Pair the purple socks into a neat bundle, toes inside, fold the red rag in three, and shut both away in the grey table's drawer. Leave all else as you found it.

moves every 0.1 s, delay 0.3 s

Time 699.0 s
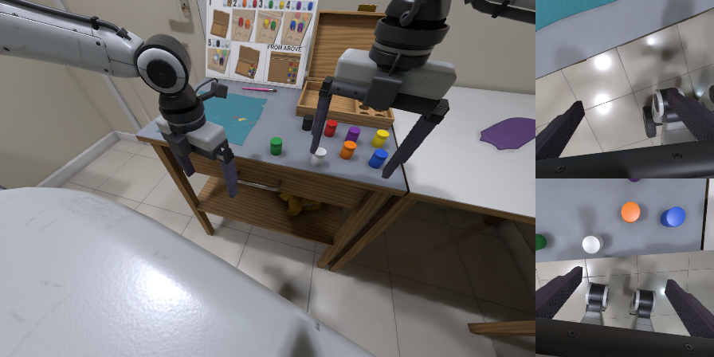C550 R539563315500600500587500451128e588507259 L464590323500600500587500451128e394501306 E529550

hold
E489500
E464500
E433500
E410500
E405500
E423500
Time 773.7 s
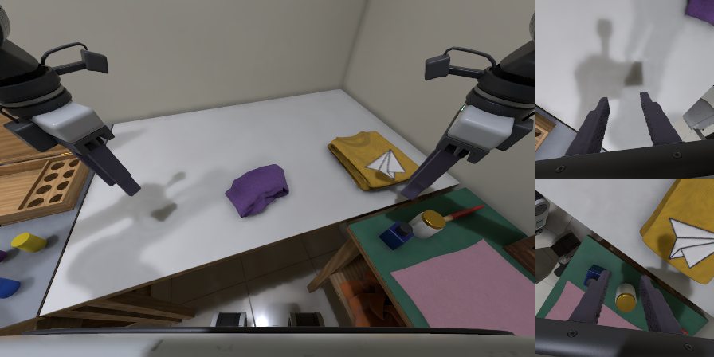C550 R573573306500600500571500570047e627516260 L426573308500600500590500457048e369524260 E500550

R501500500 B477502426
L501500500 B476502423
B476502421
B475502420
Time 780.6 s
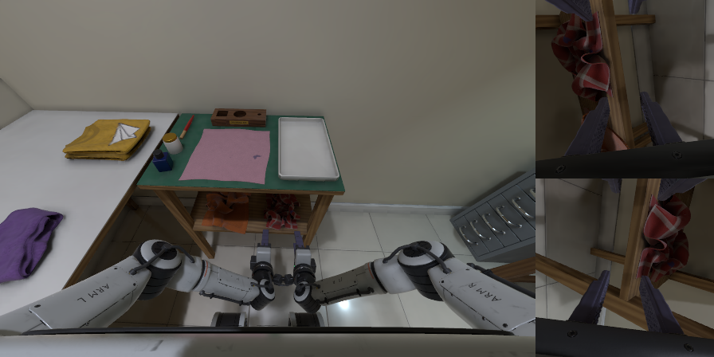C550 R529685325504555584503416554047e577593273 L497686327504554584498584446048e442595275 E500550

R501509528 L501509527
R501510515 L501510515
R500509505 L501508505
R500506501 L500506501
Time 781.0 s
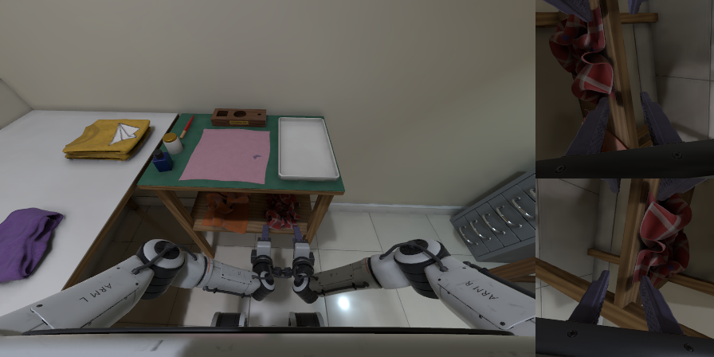C550 R529687333504554584503416554047e575593274 L497687335504554584497584446048e445595275 E500550

hold
R500504498 L500502498
R500504493 L499502493
R500504487e501500500 L499502487
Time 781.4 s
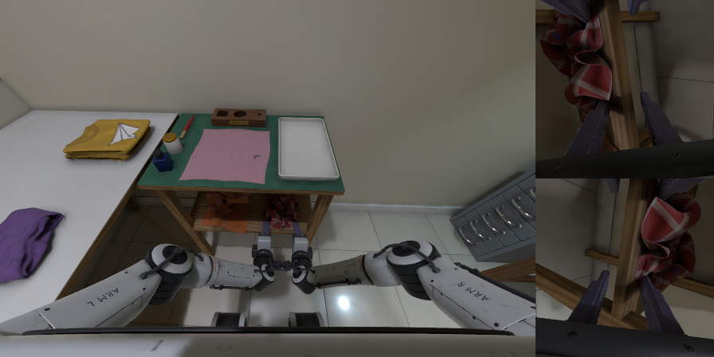C550 R530690337504554584503416554048e572594273 L498691339504554584498584446049e449596273 E500550

R499504481 L499502482
R499503479 L499502480
R500503482 L499502483
R500503486 L499502487
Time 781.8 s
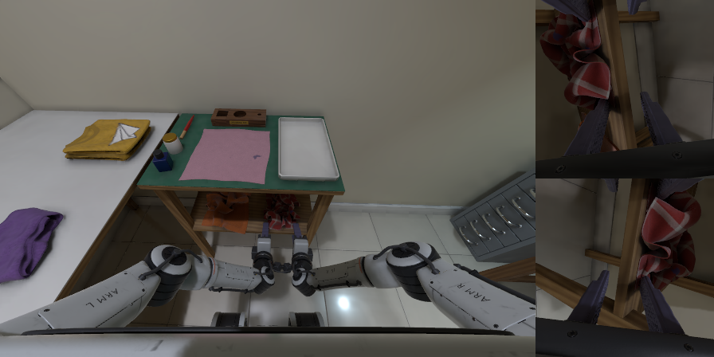C550 R530690335504553584503415553048e572594273 L497691336504554584498584446049e447596272 E500550

R500502491
R500501496499500500484 L500500497499500500483
R500495503 L500494504
R500488508499500500470 L500488509499500501469
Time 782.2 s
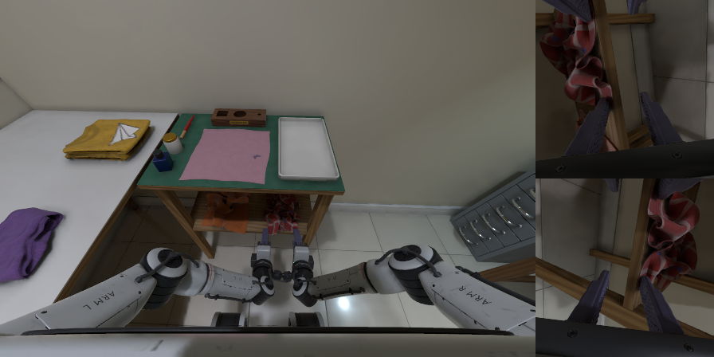C550 R529690329504554584503416554048e573595272 L497691330504554584498584446049e446597271 E500550

R501486508 L500487508
R501490502499500500490 L500490503500500500480
R500493499 L500492500
R500495498 L500494498
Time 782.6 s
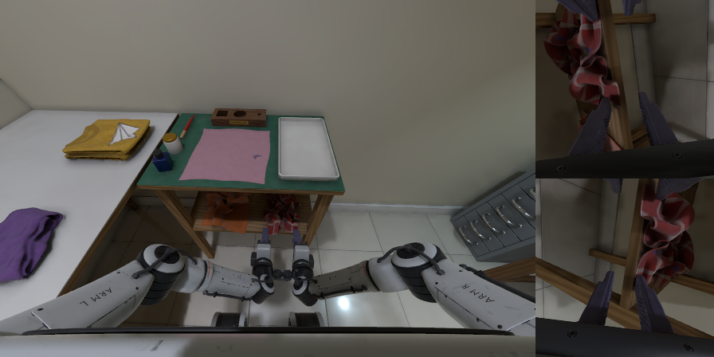C550 R529688330504554584503416554023e575593273 L497688332504555584497584445032e444596274 E500550

R500497499
hold
hold
R500500501501500500488 L500500500500500500488
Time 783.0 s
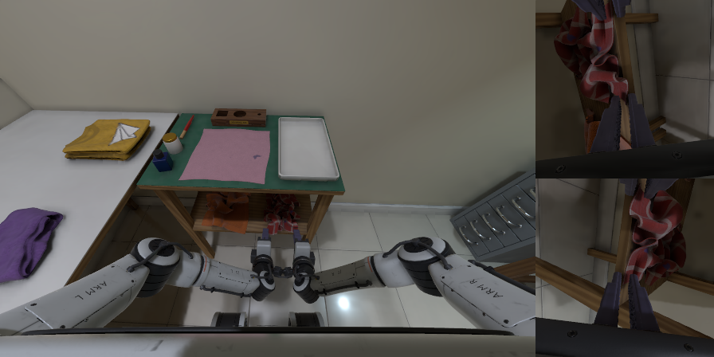C550 R529684330504555583503416555013e577592274 L497684332504555584497584445012e441594276 E500550

hold
hold
hold
hold
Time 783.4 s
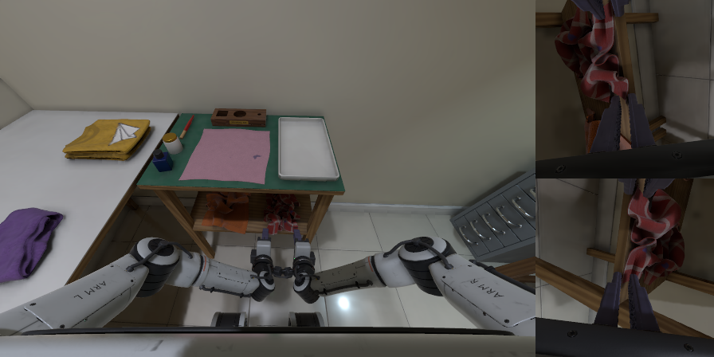C550 R529684331504554584503416554013e577592274 L497684332504555584497584445012e441594276 E500550

hold
R500498498 L500498499
R500495496 L500495497
R500490494e505495504 L500490494
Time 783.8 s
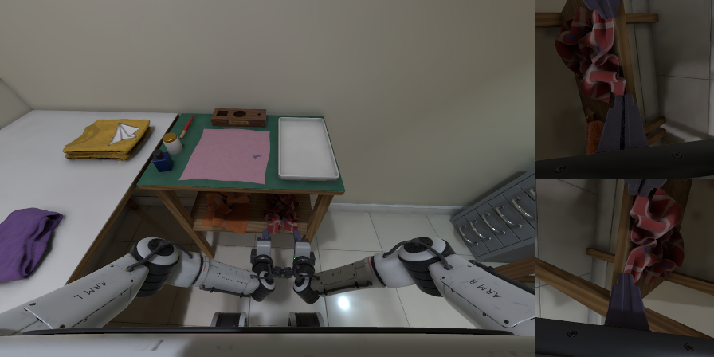C550 R529684331504554584503416554000e577592274 L497684332504555584497584445002e441594276 E500550

R500486491e507493505 L500486490
R500485491 L499486490
R500489492 L499489493e496495505
R500493496 L500493496
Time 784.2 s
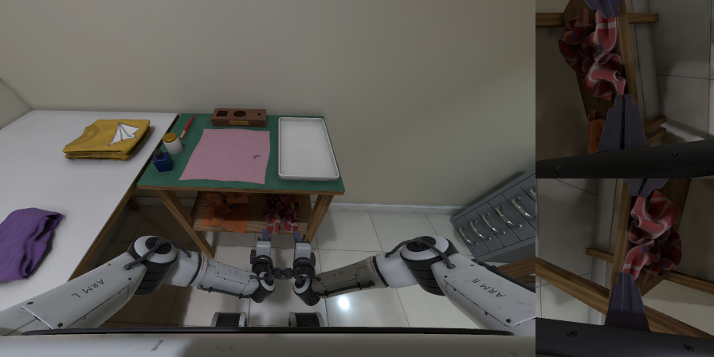C550 R529682329504554584503416554000e579591275 L497682331504555584497584445002e440593277 E500550

L501497498
hold
hold
hold
